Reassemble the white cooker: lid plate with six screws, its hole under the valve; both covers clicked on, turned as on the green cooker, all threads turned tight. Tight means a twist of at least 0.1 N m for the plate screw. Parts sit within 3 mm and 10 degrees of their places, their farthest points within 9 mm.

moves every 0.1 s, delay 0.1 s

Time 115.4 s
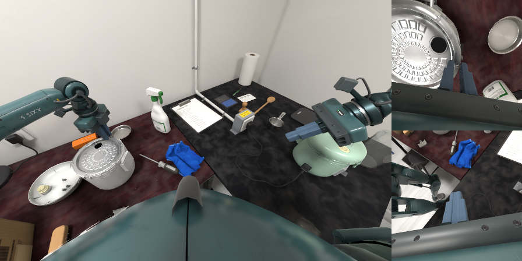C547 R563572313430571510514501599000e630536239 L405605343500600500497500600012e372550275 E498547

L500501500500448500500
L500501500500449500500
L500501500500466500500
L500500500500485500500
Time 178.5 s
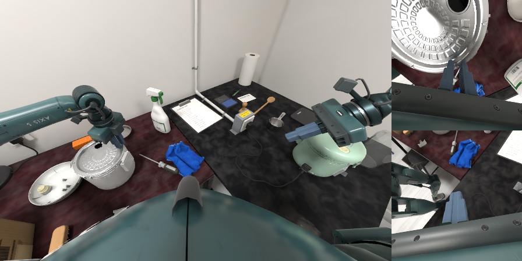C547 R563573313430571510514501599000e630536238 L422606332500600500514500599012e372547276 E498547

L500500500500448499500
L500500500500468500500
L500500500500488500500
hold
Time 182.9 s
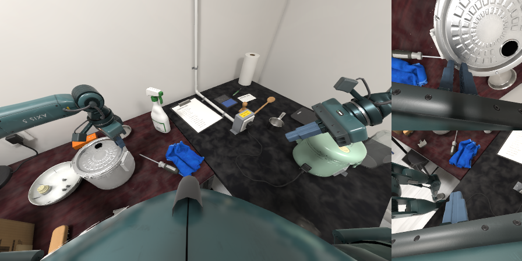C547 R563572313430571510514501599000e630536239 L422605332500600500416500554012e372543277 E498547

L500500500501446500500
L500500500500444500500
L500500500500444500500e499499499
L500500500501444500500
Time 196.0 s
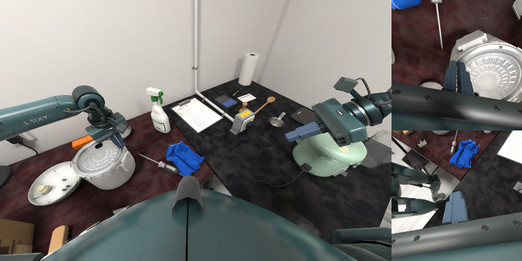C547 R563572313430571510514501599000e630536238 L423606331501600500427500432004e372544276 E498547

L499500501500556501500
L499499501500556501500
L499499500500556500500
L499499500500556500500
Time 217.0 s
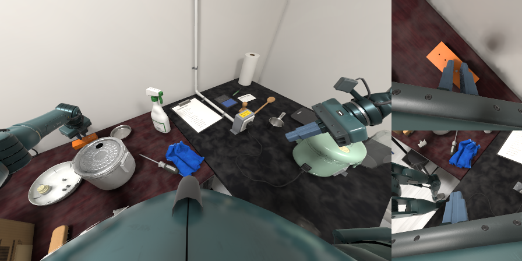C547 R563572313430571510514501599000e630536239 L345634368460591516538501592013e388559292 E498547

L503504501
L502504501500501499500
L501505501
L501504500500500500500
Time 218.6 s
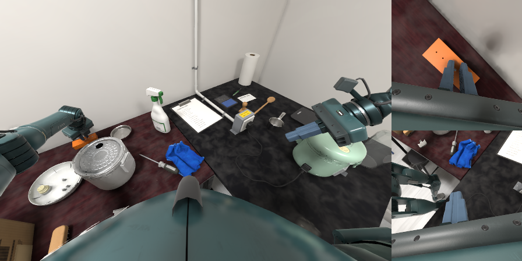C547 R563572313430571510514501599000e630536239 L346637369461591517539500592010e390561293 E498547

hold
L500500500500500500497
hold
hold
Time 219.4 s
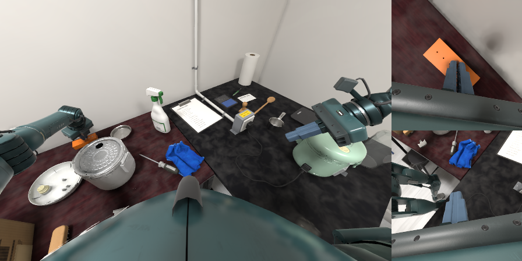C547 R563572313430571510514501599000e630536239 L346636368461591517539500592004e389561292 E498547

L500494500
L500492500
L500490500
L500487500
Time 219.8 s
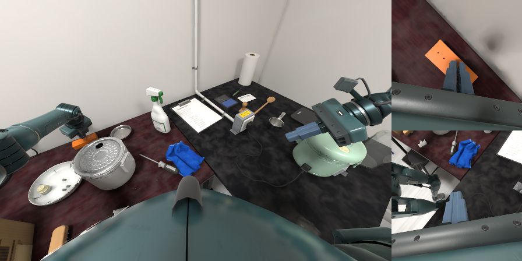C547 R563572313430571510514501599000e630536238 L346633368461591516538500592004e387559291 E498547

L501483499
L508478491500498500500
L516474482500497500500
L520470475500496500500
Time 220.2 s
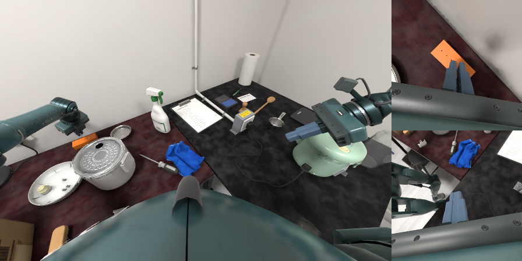C547 R563572313430571510514501599000e630536238 L348625366461590516537500593004e381555287 E498547

L522468473500496499500
L524467473500495499500
L524467473500495500500
L524468472500495500500
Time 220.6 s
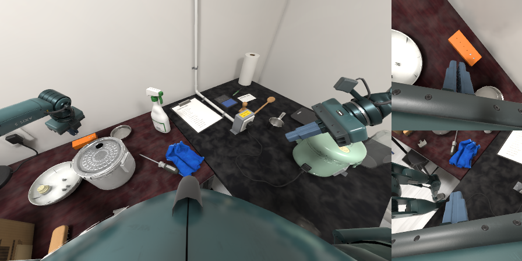C547 R563572313430571510514501599000e630536239 L358611354460590514531499595004e371548275 E498547

L524470472500495499500
L527476470499495499500
L529484467499495500500
L531491464500496500500
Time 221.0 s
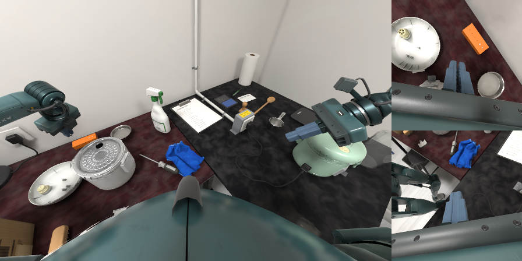C547 R563572313430571510514501599000e630536239 L369599341459591511525499597004e366543266 E498547

L532496463500496499500
L533500463499495499500
L533501464499495499500
L533500463499496500500
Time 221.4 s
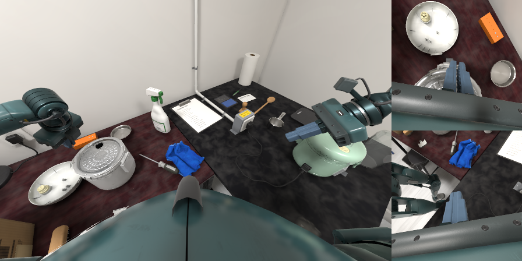C547 R563572313430571510514501599000e630536239 L382597325458591509518499598004e364542258 E498547

L532500463500496500500
L522501474500496499500
L510501489499498499500
hold
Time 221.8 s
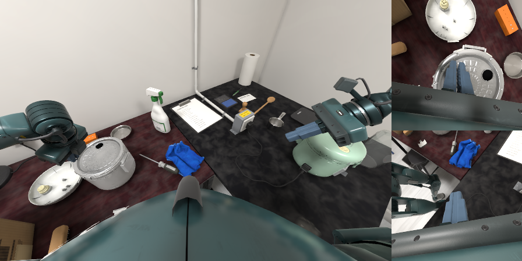C547 R563572313430571510514501599000e630536239 L393597312458591507513499599004e363542256 E498547

hold
L492503502
L484506503
L480508503
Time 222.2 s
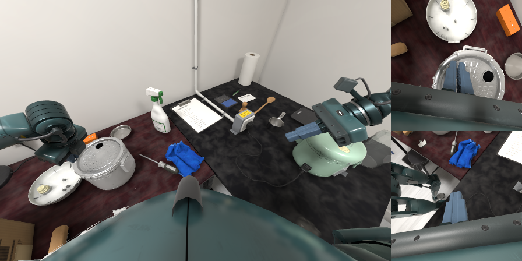C547 R563572313430571510514501599000e630536239 L391598312458591506513500599004e363542255 E498547

L482507503
L488507503
L495508501
hold
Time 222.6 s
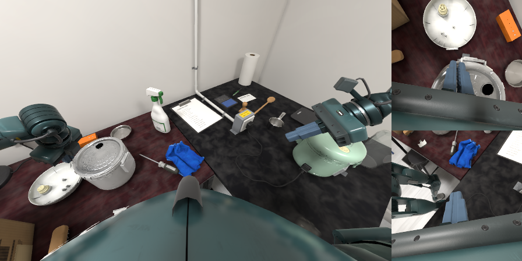C547 R563572313430571510514501599000e630536239 L385601314458591506513500599004e362542252 E498547

hold
hold
L501501500
L501503500
L501504500
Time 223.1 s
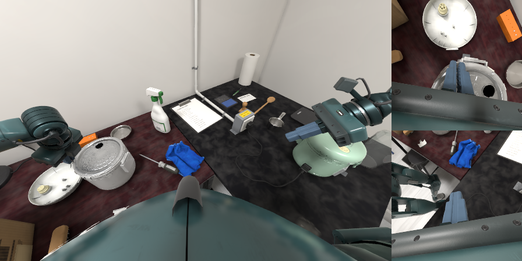C547 R563572313430571510514501599000e630536239 L385602313458591506513500599004e362542252 E498547

L500505500
L500504500
L500500500
hold
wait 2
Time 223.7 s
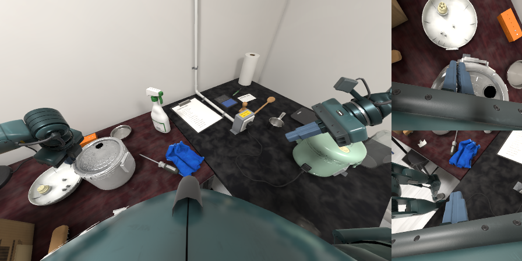C547 R563572313430571510514501599000e630536239 L385604314458591506513500599004e362542252 E498547

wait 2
L501500500500501500490
L501500500500508501500
L501500500500515500500
L501500500499518500500
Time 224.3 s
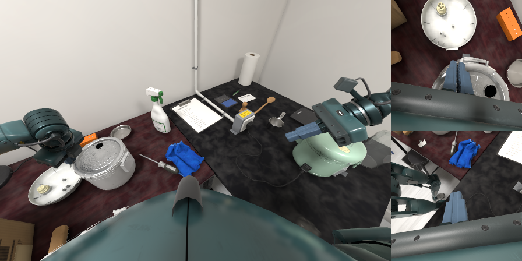C547 R563572313430571510514501599000e630536238 L385604314458590508518499598004e362542251 E498547

L501500500499519500500
L500501502500519500500
L500501501500514500500
L499501501500506500500
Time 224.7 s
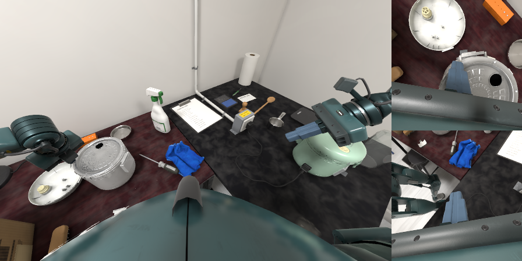C547 R563572313430571510514501599000e630536239 L385603314462591519544500590000e361540245 E498547

hold
hold
L500500500500500500500
hold
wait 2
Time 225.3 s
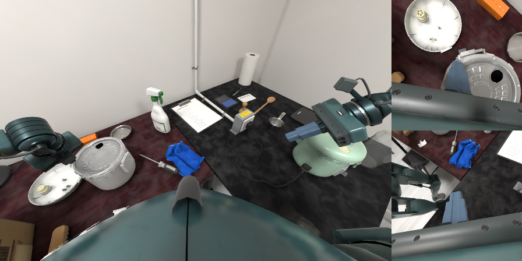C547 R563572313430571510514501599000e630536239 L385603314463591521550500587000e361540244 E498547

hold
L500500500500500500512
hold
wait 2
L500500500499500499500
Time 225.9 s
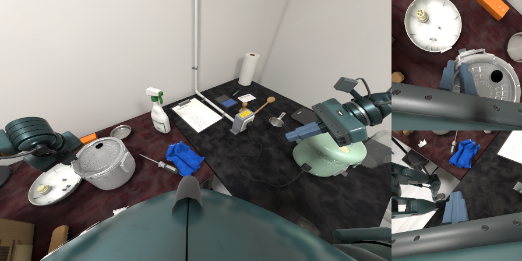C547 R563572313430571510514501599000e630536239 L385603314463591521550500587012e361540244 E498547

L500500500498500496500
L500500500496500493500
L501500499494500489500
L501501499492500487500
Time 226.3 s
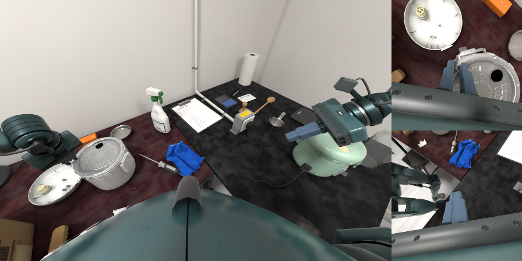C547 R563572313430571510514501599000e630536239 L385603314469593518550500587012e361539243 E498547

L501501499492500486500
L502502499492500485500
L502501499492500485500
L502500499494492488500
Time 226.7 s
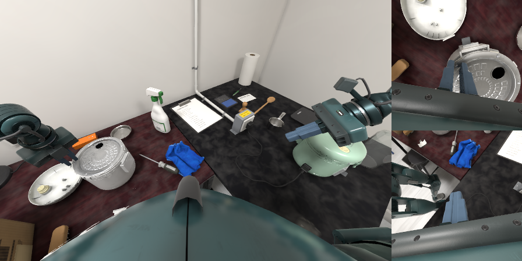C547 R563572313430571510514501599000e630536239 L386604313489599507550500587012e361539243 E498547

L501501499497474493500
L500502499499459498500
L500501500500453500500
L500501500501452500500
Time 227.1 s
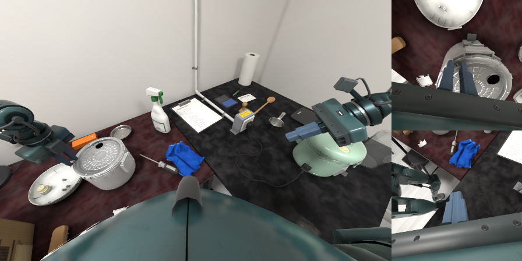C547 R563572313430571510514501599000e630536239 L387604313500600500517500599012e361539244 E498547

L500501500501452500500
L500501500501453500500
L500501500501452500500
L500501500500460500500
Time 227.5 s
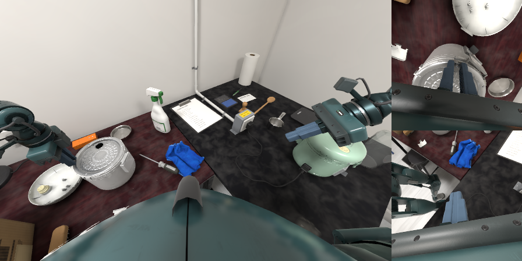C547 R563572313430571510514501599000e630536239 L387605313500600500448500585012e361539243 E498547

L500500500500478500500
L500500500500493500500
L500500500
hold
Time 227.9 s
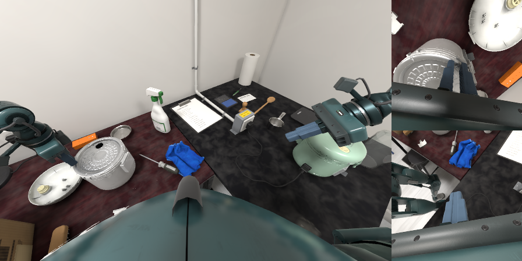C547 R563572313430571510514501599000e630536239 L387605313500600500420500560012e361539243 E498547

hold
L500502500
L500503501500499500500
L500504501
L500503500
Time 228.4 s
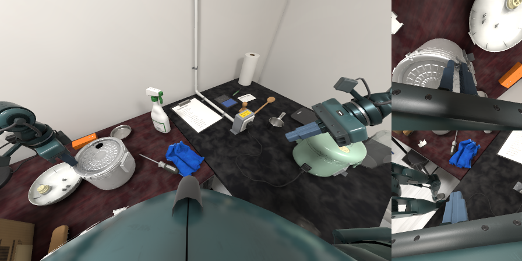C547 R563572313430571510514501599000e630536239 L387605313500600500420500560012e361540244 E498547

hold
L500500500
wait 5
L501500500500500500488
hold
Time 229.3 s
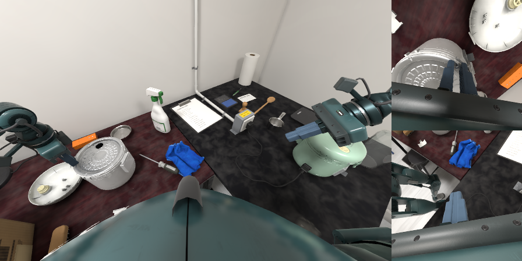C547 R563572313430571510514501599000e630536239 L387606313500600500420500559012e361540244 E498547

hold
hold
L500500499500513500500
L500500499499535500500
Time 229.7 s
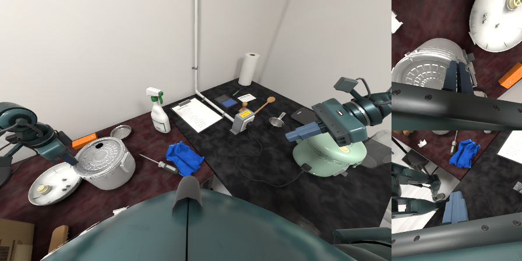C547 R563572313430571510514501599000e630536239 L387606313500600500420500559004e361540244 E498547

L500500499499550500500
L500500500499555500500
L500500500499556500500
L500500499499557500500
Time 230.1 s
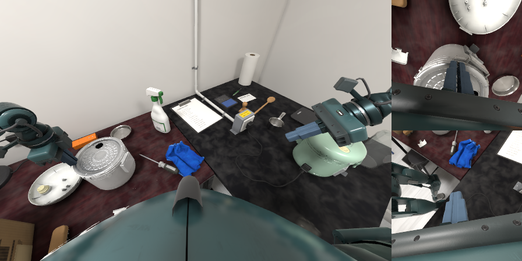C547 R563572313430571510514501599000e630536239 L387606313500600500472500596004e361540244 E498547

L500500499499556500500
L500499499500556500500
L500499499500556500500
L500500499499556501500
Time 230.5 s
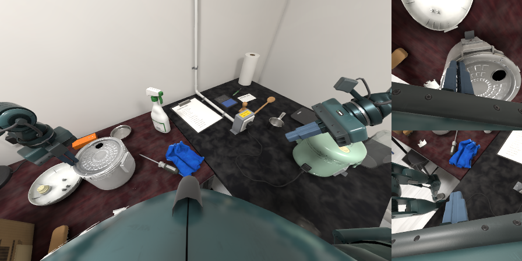C547 R563572313430571510514501599000e630536238 L387606313500600500553500585004e361540244 E498547

L500500500499557501500
L500500500499556500500
L500500500500556500500
L500500500500556500500
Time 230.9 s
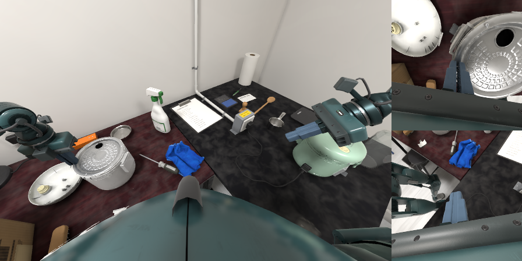C547 R563572313430571510514501599000e630536239 L387606313500600500598500518004e361540244 E498547

L500500500500557501500
L500500500500556501500
L500500500499556501500
L500500500499556500500
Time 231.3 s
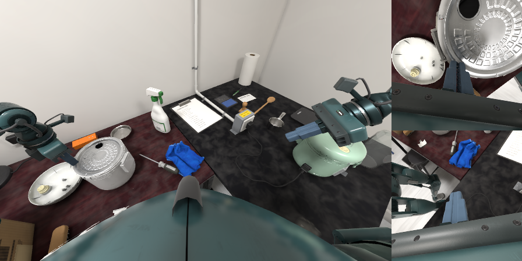C547 R563572313430571510514501599000e630536239 L387606313500600501579500439004e361540244 E498547

L500500500499557500500
L500500500500556501500
L500500500500556501500
L500500500499557501500
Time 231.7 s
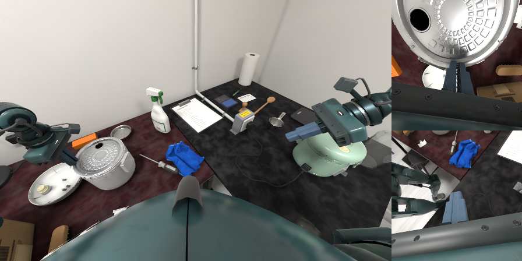C547 R563572313430571510514501599000e630536239 L387606313501600500508500400004e361540244 E498547

L500500500499557501500
L500500500500556500500
L500500500500556500500
L500500500499556500500
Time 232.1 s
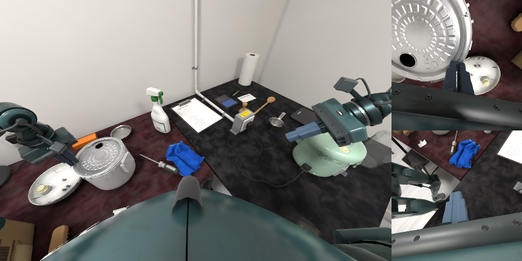C547 R563572313430571510514501599000e630536239 L387606313500600500431500428004e361540244 E498547

L500500500499556500500
L500500500499556500500
L500499500500543500510
L500499500500521500508
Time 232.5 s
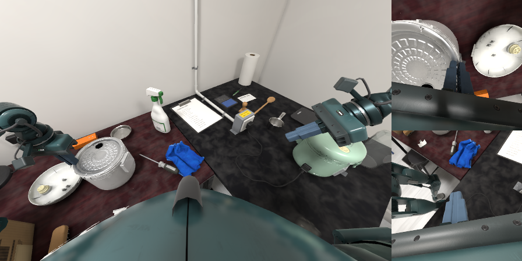C547 R563572313430571510514501599000e630536239 L387606313500600500400500504004e361540244 E498547

L500500500
hold
L500500500500487500500
L500500500500465500500e499497501
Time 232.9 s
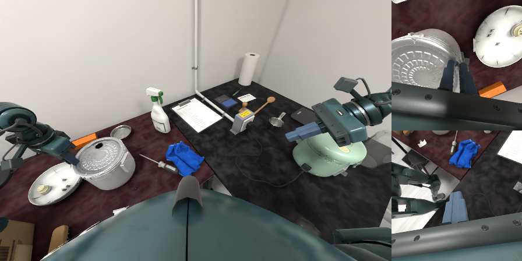C547 R563572313430571510514501599000e630536239 L387606313500600500402500522012e361540244 E498547

L500500500501450500500
L500500500501445501500
L500501500500444500500
L500500500501444500500
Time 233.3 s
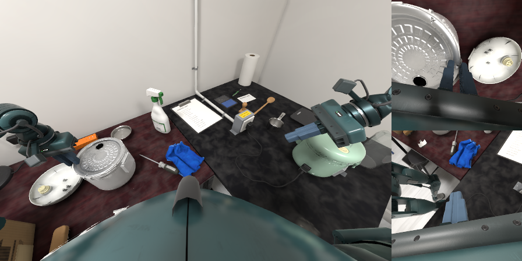C547 R563573313430571510514501599000e630536239 L387606313500600500409500458012e361540244 E498547

L500500500501444500500
L500500500501445500500
L500500500501445500500
L500500500501444500500
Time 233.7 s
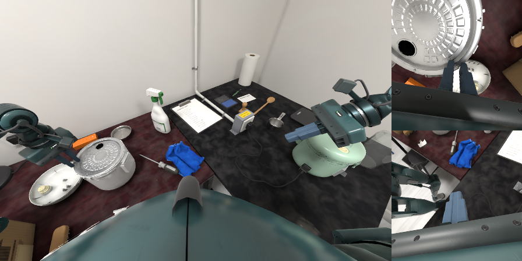C547 R563573313430571510514501599000e630536239 L387606313500600500470500405012e361541244 E498547

L500500500501444499500
L500500500500444499500
L500500500500444500500
L500500500501444500500
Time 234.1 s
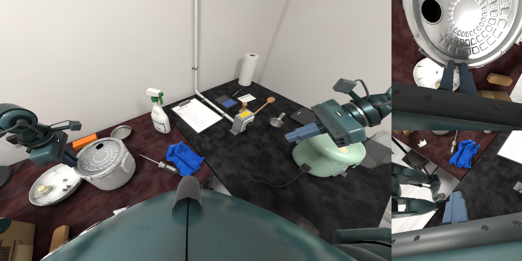C547 R563573313430571510514501599000e630536239 L387606313500600500551500414012e361541244 E498547

L500500500501444500500
L500500500500444500500
L500500500500445500500
L500500500501444500500
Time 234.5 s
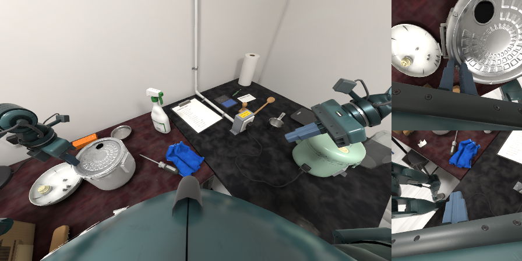C547 R563573313430571510514501599000e630536239 L387606313500600500598500480012e361541244 E498547

L500500500501444500500
L500500500500445500500
L500500500500444500500
L500500500501443500500
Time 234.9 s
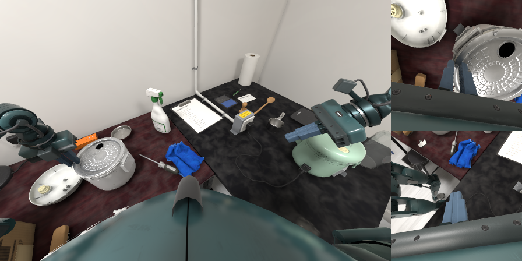C547 R563573313430571510514501599000e630536239 L387606313500600500581500559012e361541244 E498547

L500500500501444500500
L500500500500444500500
L500500500500445500500
L500500500500444500500
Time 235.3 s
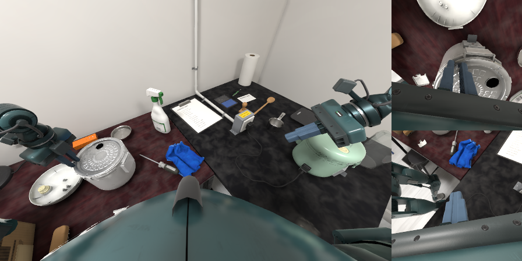C547 R563573313430571510514501599000e630536239 L387606313500600500510500600012e361541244 E498547

L500500500501444500500e499499501
L500500500501443500500
L500500500500457500500
L500500500500480500500
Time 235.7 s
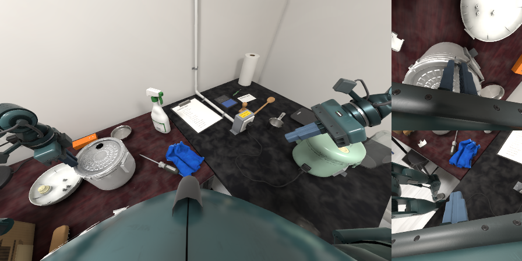C547 R563573313430571510514501599000e630536239 L387606313500600500432500573012e361541244 E498547

L500500500500495500500
hold
hold
L500500500500500500488
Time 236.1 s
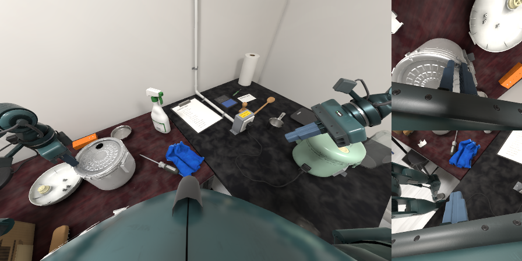C547 R563573313430571510514501599000e630536239 L387606313500600500420500560012e361541244 E498547

hold
hold
hold
L500500499500513500500
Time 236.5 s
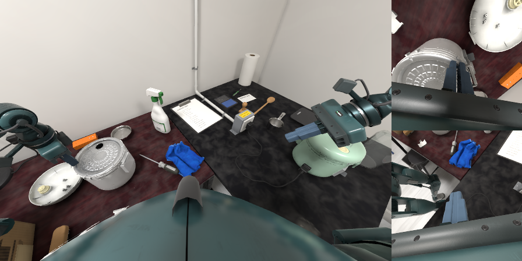C547 R563573313430571510514501599000e630536239 L387606313500600500420500560004e361541244 E498547

L500500499500535500500
L500500499499550500500
L500500500499554500500
L501500500499556500500
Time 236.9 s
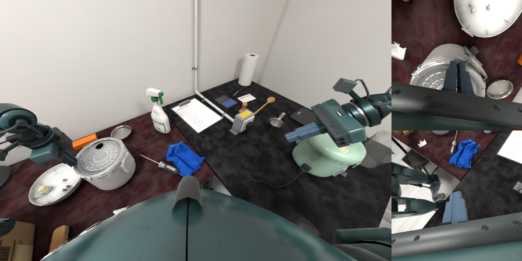C547 R563573313430571510514501599000e630536238 L387606313500600500462500593004e361541243 E498547

L501500500499556500500
L501500499499556500500
L501500499499557500500
L501499499499556500500
